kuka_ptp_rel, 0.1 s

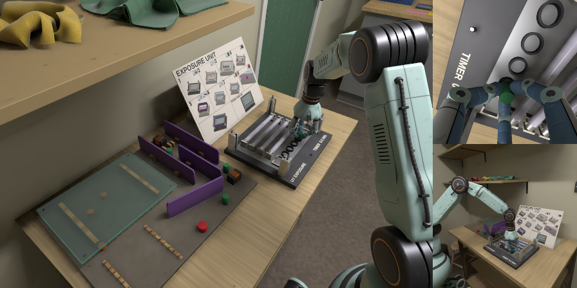R joints 50 30 91 10 50 -52, 334 -411 50, 1 -2 -100, 100 -6 1, 14, tips 0 -12 145, 14 9 145, -14 8 145. Torso joints 171. Base. Camera 116 413 690, 44 -61 -66, -80 -60 2

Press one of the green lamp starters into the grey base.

PTP_REL {A1 0.03, A2 -0.27, A3 0.00, A4 -0.04, A5 0.24, A6 0.03}
GRIP(0.0)
SET_thumb({thumb_x 0.0, thumb_y -2.4, thumb_z 1.2})
SET_index({index_x 2.2, index_y 1.0, index_z 2.3})
SET_middle({middle_x -2.2, middle_y 2.0, middle_z 1.2})
